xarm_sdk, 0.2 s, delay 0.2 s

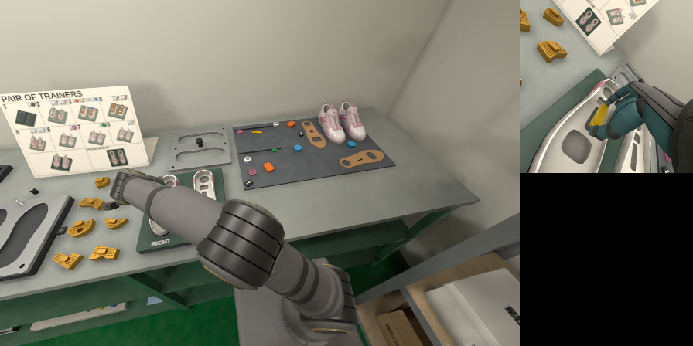R 428 374 874, 0 1 -100, 100 0 0, 28, tips 13 11 105, 13 68 106, 5 37 55. Base. Head -12 48. Camera 16 143 1390, 65 -14 -74, -21 -98 0
arm.set_servo_cartesian([427.5, 374.5, 873.8, -179.9, -0.4, 89.9])
arm.set_gripper_position(298)
arm.move_thumb(12.5, 11.4, 104.7)
arm.move_index(12.7, 67.8, 105.6)
arm.move_middle(5.1, 36.8, 54.9)
base.move(0.0, 0.0, 0.0)
head.move(-12.0, 48.1)

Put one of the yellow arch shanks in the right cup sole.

arm.set_servo_cartesian([428.6, 373.1, 874.2, -179.9, -0.4, 89.9])
arm.set_gripper_position(141)
arm.move_thumb(13.2, 18.3, 104.2)
arm.move_index(12.7, 60.9, 104.6)
arm.move_middle(5.1, 36.8, 54.8)
base.move(0.0, -0.2, 0.0)
